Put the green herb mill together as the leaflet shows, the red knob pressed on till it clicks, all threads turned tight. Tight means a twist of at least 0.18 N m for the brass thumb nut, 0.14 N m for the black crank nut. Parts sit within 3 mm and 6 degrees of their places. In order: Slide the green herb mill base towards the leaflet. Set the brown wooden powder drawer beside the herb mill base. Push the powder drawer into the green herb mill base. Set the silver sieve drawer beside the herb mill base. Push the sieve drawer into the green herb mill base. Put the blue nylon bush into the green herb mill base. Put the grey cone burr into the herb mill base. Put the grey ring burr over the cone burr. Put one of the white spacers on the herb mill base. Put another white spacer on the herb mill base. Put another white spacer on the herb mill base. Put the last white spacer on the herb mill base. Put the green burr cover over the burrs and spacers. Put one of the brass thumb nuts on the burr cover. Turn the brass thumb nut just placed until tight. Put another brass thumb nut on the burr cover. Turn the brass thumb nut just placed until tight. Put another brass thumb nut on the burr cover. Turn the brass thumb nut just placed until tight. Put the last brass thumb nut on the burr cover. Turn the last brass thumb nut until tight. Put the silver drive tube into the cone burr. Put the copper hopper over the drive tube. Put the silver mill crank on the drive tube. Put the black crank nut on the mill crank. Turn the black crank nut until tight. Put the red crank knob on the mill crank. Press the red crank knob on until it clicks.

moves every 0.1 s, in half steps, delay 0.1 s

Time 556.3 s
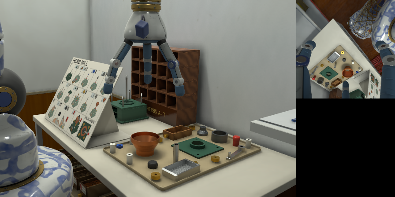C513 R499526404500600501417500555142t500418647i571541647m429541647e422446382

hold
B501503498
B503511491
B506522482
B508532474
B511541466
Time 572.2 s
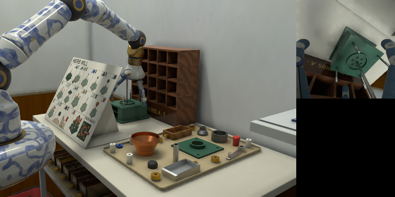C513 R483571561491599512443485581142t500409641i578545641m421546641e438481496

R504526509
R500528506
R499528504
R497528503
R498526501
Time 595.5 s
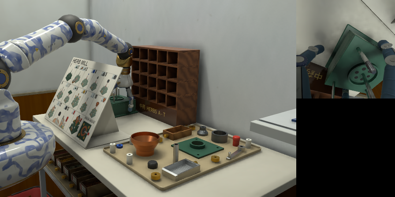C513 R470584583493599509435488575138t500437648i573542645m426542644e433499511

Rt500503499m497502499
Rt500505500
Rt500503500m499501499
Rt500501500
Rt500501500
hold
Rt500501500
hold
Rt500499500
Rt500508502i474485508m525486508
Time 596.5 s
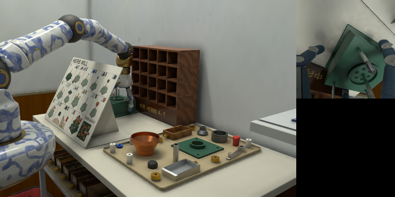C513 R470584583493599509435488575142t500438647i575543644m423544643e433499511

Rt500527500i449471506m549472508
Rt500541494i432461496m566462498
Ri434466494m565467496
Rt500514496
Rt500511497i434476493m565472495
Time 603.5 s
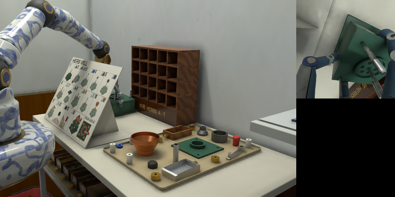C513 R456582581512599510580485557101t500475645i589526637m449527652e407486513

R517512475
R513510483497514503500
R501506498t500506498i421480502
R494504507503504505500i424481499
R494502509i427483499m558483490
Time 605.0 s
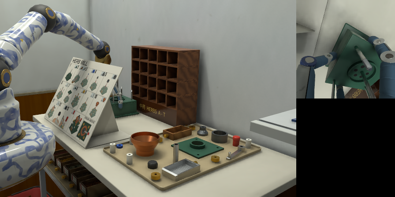C513 R456583583512599507584487553100t500470646i570520647m431518647e408491516

Rt498509497i447480498
R492498506t498508497
R499490498t498508497m571491491
R506484485t498508497i447480498
R513482474502496501500t498508498m572489490e497474487
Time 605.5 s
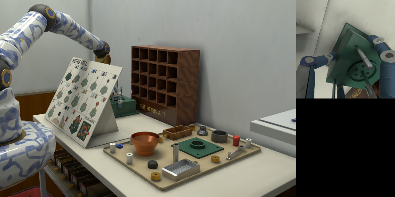C513 R456583583511599506583487554099t500471645i572518646m433519648e407490516

R520480464t498507499i445485500m572486487
R526480455t500506498i428486495m560482491
R534482451t500505498
R539484448502506499500
R542484445
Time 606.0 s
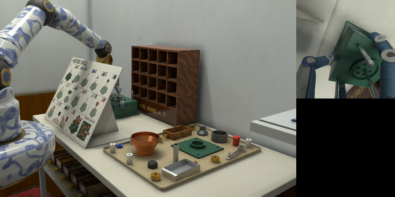C513 R458582576510599507581488558098t500473645i576517645m437523650e408485513

R544486443
R546486444
R546488444
R546490444
R544490443
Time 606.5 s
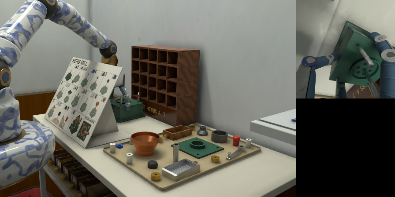C513 R465581566510599508580487558098t500474645i576517645m438522650e411479508

R544490443
R543490445
R540492451
R533492461
R529492468
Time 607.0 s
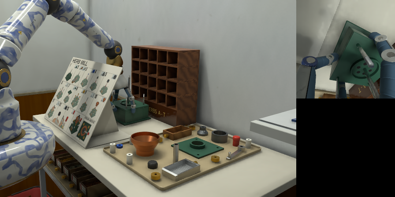C513 R471581557510599509580487559097t500474644i576517645m438523650e415476504

hold
hold
hold
hold
R520492480
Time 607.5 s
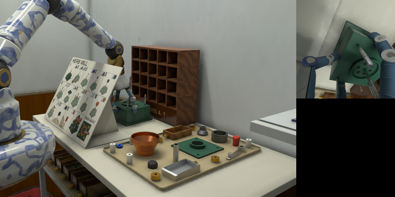C513 R473581555511599508580487558097t500474645i576516645m437522650e416475504

R514490479
R517488473i429486495m560484491
R524490463i428486495m560482491
R531490454504510501500
R533490453
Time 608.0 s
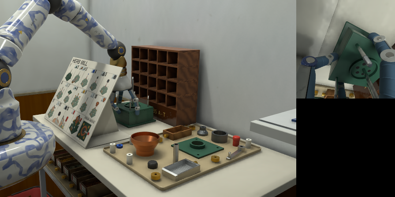C513 R477582551511599506581487557098t500473645i575516646m436520649e417475503

R533490455e513488483
R531490452
R531490452
R533490453
R533492453503508503500
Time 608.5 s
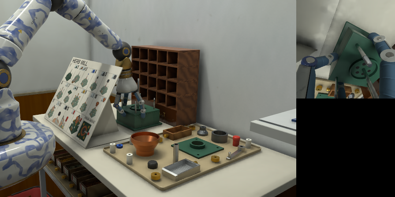C513 R483582541512599506582487556098t500473645i574516646m436520649e420473500

R531492454m560483492
R531492452i428485495
R531490452
R531490454506508502500
R529492460
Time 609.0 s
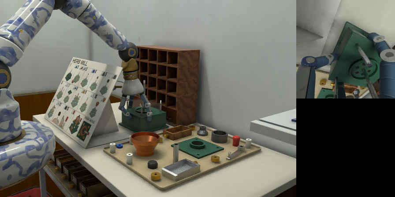C513 R489582532511599505582488555098t500473645i574516646m436520649e424472497

R523492469
R516492477
R510494486
R504496493
R503498497504504501500
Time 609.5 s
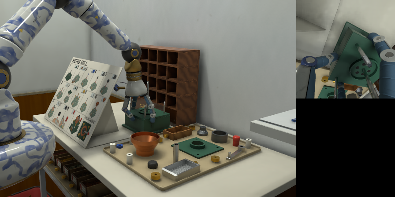C513 R492582528511599505583488555098t500473645i574516646m435520649e426471495

R500500500506502502500
R499502502i429486495m561485492
R498504501505502503500i430486495m562486492
R498504501
R498506501505500503500i431486495
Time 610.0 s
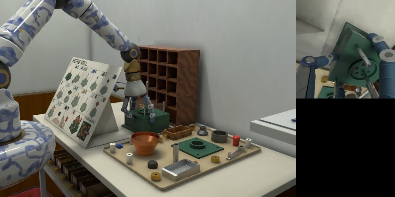C513 R491582529512599505582487555098t500472645i573515646m434519649e426472495

Rm563486492
Ri432486495
Rm564486492
hold
R498504499
R499498498503498505500
R497492495501494504500m565486491
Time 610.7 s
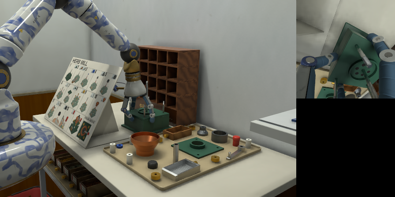C513 R491582529512599506582487555098t500472645i573515646m434519649e426472495

R494488492500496506500i433485495
R489486489500500508500
R485484486499502510500m564487492
R482484483498502508500m565484491
R480486480498500506500t500502500i430486494m561480492
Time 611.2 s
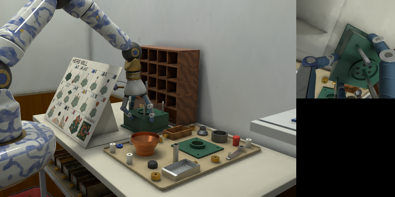C513 R490581529507600503582492557096t500475644i572516646m434523649e426472495

R478486480499500504500
R478488480501500504500
R478488480
R480488482
R483488485500502500500i431483493
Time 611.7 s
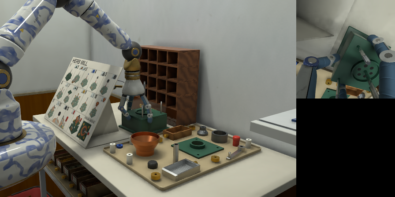C513 R487581526503600502582496557097t500477644i571518647m432528648e426470493

hold
hold
hold
hold
hold
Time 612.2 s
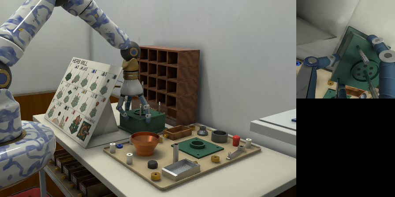C513 R485581525502600502582497557096t500477644i570517647m432526648e426470493

R499498498500500500500
hold
Rm564480493
hold
hold
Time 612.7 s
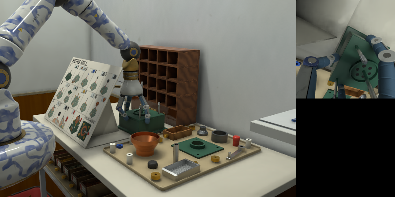C513 R485581525502600502582497558096t500476644i569515648m431523648e426470493

Rt500504498i439484495m559479495
Rt500497501i447489499m552482499
Rt500482506i460499504m534495504
Rt500463507i480509505m519505505
Rt500454502i499520501m502514501
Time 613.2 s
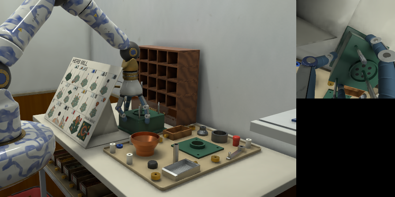C513 R485581525503600503582496558104t500464649i570515648m430523648e426470493

Rt500464497i503521499m499515499
Rt500480496
Rt500490497i500510499m501507499
Rt500494498i499506499m502505499
Ri497506500m502504500
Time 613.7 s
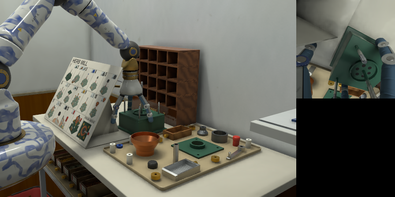C513 R485581525503600502582497558142t500419647i575537646m427540646e426470493

R500490500t500500499i496506500m502503500
R500478500t500501500i494506500
R500466500m502501501
R501458498i495502501m502500501
R501468498i499499501m500498501
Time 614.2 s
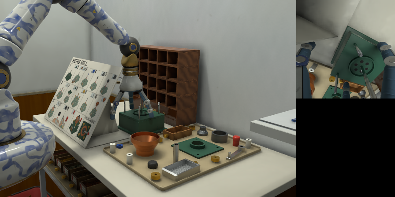C513 R485576525503600502582496557142t500418646i570545646m429544646e425468492

R498484499i501496501
Ri502496500
Rm500499500
Ri501499500
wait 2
R499500502
